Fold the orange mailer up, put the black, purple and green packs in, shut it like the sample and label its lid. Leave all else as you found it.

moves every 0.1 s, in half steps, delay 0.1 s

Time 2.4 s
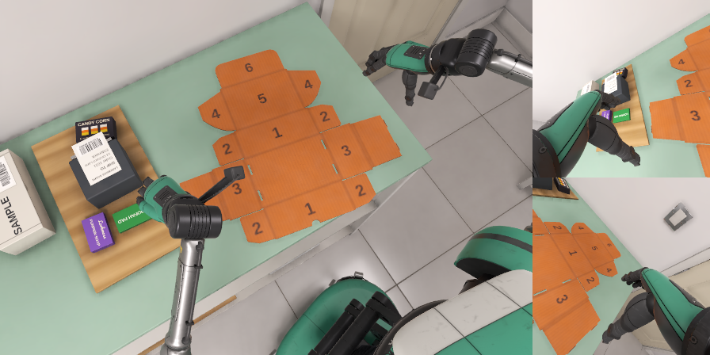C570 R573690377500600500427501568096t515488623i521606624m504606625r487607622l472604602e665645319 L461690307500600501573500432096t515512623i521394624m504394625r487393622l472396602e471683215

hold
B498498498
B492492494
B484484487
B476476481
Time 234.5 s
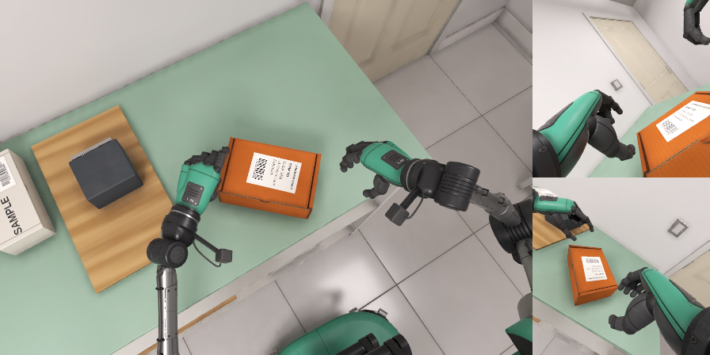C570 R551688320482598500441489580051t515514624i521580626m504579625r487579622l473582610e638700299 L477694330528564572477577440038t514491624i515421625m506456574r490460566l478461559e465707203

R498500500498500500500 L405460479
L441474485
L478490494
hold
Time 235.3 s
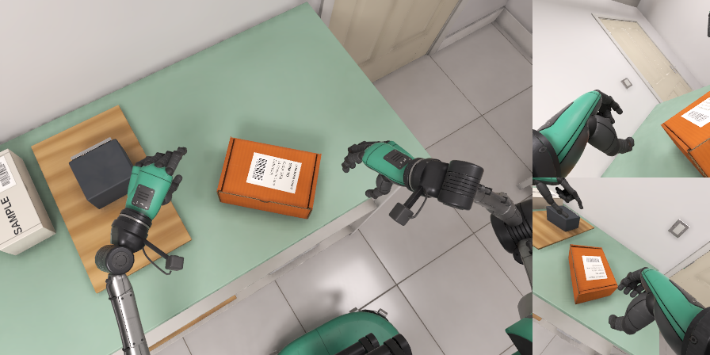C570 R551688320482598499441490580051t515514624i521580626m504579625r487579622l473582610e637700299 L461687327528564572477577440033t515486624i515421625m506456574r490460566l478461559e463703204

hold
hold
hold
hold
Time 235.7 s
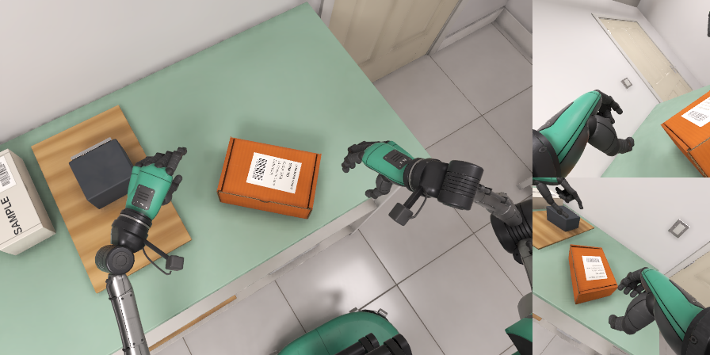C570 R551688320482598499441490580051t515514624i521580626m504579625r487579622l473582610e637700299 L461687327528564572477577440033t515486624i515421625m506456574r490460566l478461559e463703204

hold
hold
hold
hold
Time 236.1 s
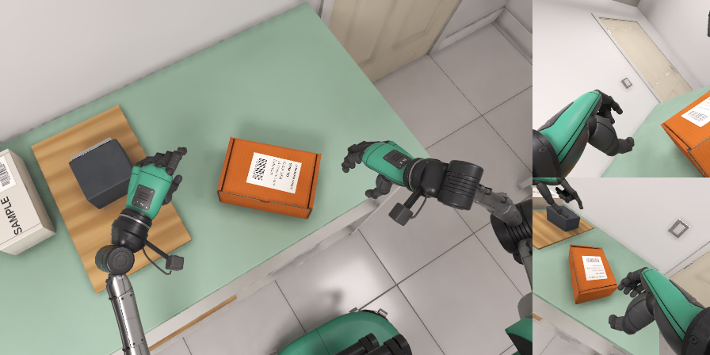C570 R551688320482598499441490580051t515514624i521580626m504579625r487579622l473582610e637700299 L461687327528564572477577440033t515486624i515421625m506456574r490460566l478461559e463703204

done
